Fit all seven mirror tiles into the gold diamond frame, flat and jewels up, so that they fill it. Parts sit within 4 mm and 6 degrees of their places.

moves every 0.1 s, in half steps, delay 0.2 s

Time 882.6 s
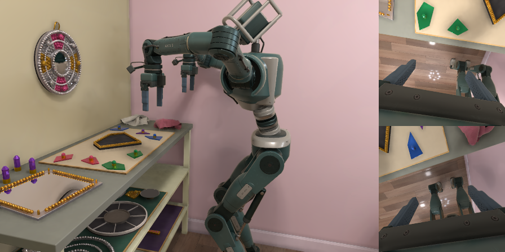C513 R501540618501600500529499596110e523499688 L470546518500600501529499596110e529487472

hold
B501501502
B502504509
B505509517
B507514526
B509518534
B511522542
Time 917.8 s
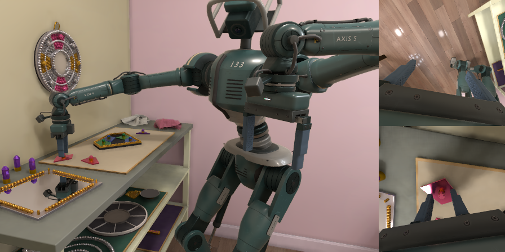C513 R381597518501600500485500599037e439528563 L546546386499600501442499582110e619487404

hold
R500500500
hold
hold
R500494500
R500484500
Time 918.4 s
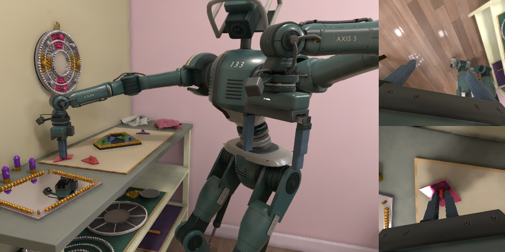C513 R381598518501600500485500599014e439528563 L546546386499600501442499582110e619487404

R503464505500508500500
R508448511500520500500
R515448519500536500500
R522458528500548500500
R527476533498556500500
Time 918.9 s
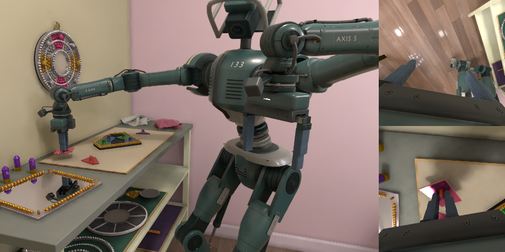C513 R383589521500600500501500600014e439523569 L546546386499600501442499582110e619487404

R529492533498560500500
R527500533500562500500
R527500533500560498500
R527500533500560498500
R527500533500562500500e516490543
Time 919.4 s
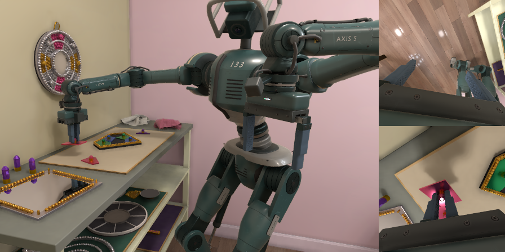C513 R390585530500600500554500584014e442522584 L546546386499600501442499582110e619487404

R529500533500562500500
R529500533498560500500
R527502533500560500500
R527500533500562500500
R527500533500562498500
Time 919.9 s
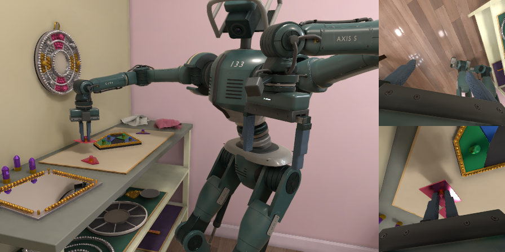C513 R398585539500600500591500541014e447520596 L546546386499600501442499582110e619487404

R527500533500560498500
R527500533500560500500
R529500535500562500500
R529500535500560500500
R527500533500560500500
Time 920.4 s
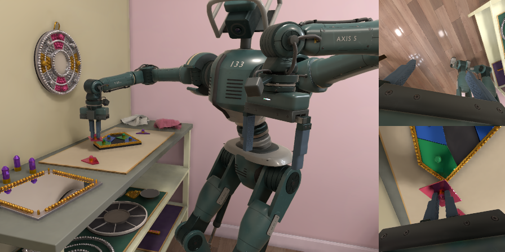C513 R406585548500600500599500483014e453519606 L546546386499600501442499582110e619487404

R527500533500562500500
R527500533498562500500
R527500533498560500500
R527502533500560498500
R527506533500560498500
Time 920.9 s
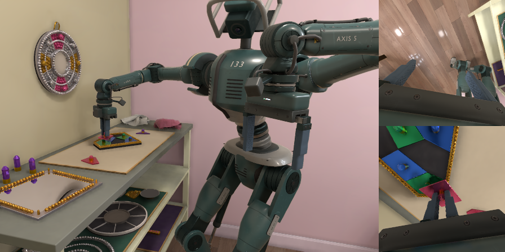C513 R413585558500600500573500432014e461517615 L546546386499600501442499582110e619487404

R527510533500560500500
R527516533500558500500
R526520530500554500500
R519522521500540500500
R512520514500526500500
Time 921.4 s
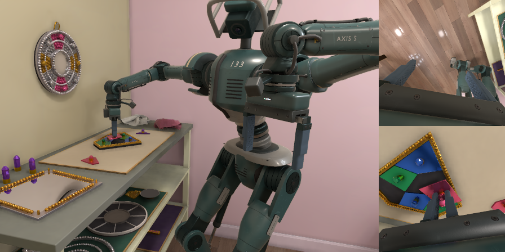C513 R421589567500600500526500403014e468515622 L546546386499600501442499582110e619487404

R505514507
R502506502500504500500
R500502500
hold
hold
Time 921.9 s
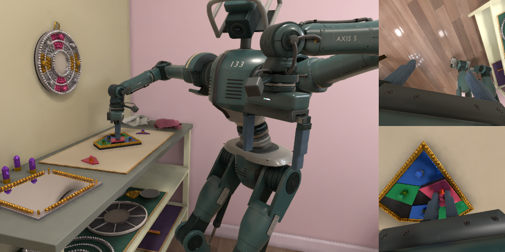C513 R422592568500600500513500401014e469514623 L546546386499600501442499582110e619487404

R500506500
R500512500
R498514500
R498514500
R500512500
R502510498
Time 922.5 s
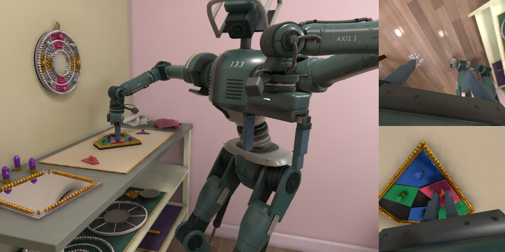C513 R422595568500600500513500401014e469515622 L546546386499600501442499582110e619487404

hold
R500502500
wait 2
R500500500500500500511
hold
R500498500
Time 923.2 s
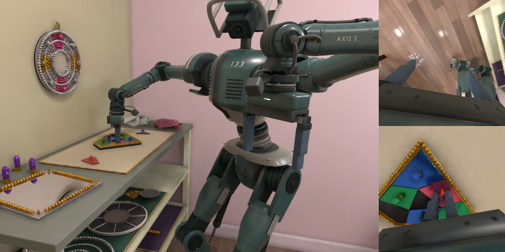C513 R422596568500600500513500401014e468515622 L546546386499600501442499582110e619487404

R500492500
R497472491
R495454479500498500513
R489454452
R483464425
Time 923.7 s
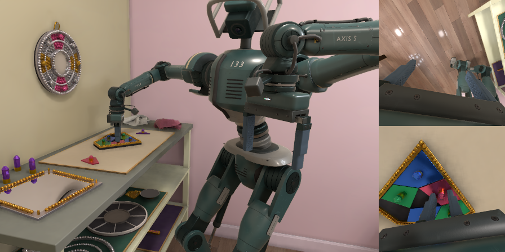C513 R422592567500600500514500401029e468515622 L546545386499600501442499582110e619487404

R480482408e439516446
R477494399500498500500e433512433
R475502397
R476506395500498500500
R478512395
